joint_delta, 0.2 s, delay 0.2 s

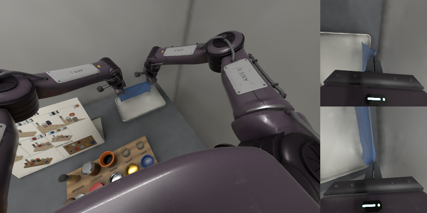R joints 99 23 -122 66 -43 -1 42, 721 -161 136, 49 6 -87, 86 10 50, 2. L joints 98 3 -123 61 -53 -6 -112, 697 47 136, 50 6 -86, 86 10 50, 2. Torso joints 777. Base. Camera 127 -27 657, 54 -21 -81, -36 -93 0

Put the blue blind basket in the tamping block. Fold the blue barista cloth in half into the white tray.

R494529499554510463509499 L493513499548502466527499 B500500500
